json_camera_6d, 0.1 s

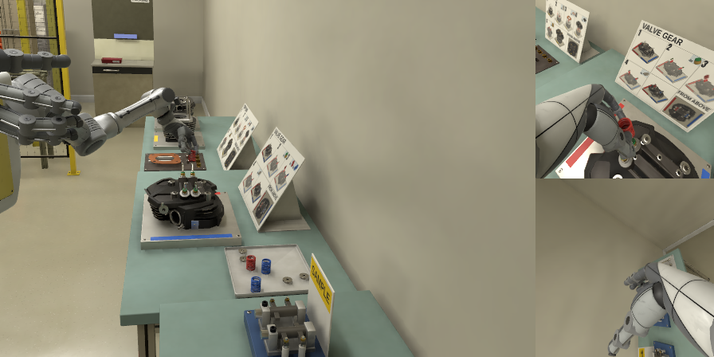R -242 -113 610, 91 -5 42, 34 68 -65, 104, tips 9 -10 133, 25 112 135, 7 113 135, -11 113 131. L -274 -87 1866, 36 91 -23, -39 -7 -92, 12, tips 16 -31 122, 18 -70 124, 7 -49 69, -11 -46 61. Base. Camera 790, 5 -94 -35
{"right": {"position": [-0.242, -0.113, 0.610], "rotation": [0.250, -0.727, -0.639, 0.338, 0.684, -0.646], "gripper": 0.104, "thumb": [0.009, -0.010, 0.133], "index": [0.025, 0.112, 0.135], "middle": [0.007, 0.113, 0.135], "ring": [-0.011, 0.113, 0.131]}, "left": {"position": [-0.274, -0.087, 1.866], "rotation": [0.846, -0.417, -0.331, -0.395, -0.074, -0.916], "gripper": 0.012, "thumb": [0.016, -0.031, 0.122], "index": [0.018, -0.070, 0.124], "middle": [0.007, -0.049, 0.069], "ring": [-0.011, -0.046, 0.061]}, "base": [0.000, 0.000, 0.000]}

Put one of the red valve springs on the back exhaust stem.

{"right": {"position": [-0.242, -0.113, 0.610], "rotation": [0.249, -0.727, -0.640, 0.338, 0.684, -0.646], "gripper": 0.104, "thumb": [0.009, -0.010, 0.133], "index": [0.025, 0.112, 0.135], "middle": [0.007, 0.113, 0.135], "ring": [-0.011, 0.113, 0.131]}, "left": {"position": [-0.274, -0.073, 1.864], "rotation": [0.846, -0.418, -0.331, -0.394, -0.074, -0.916], "gripper": 0.000, "thumb": [0.016, -0.036, 0.120], "index": [0.019, -0.066, 0.122], "middle": [0.007, -0.048, 0.070], "ring": [-0.011, -0.046, 0.062]}, "base": [0.000, 0.000, 0.000]}
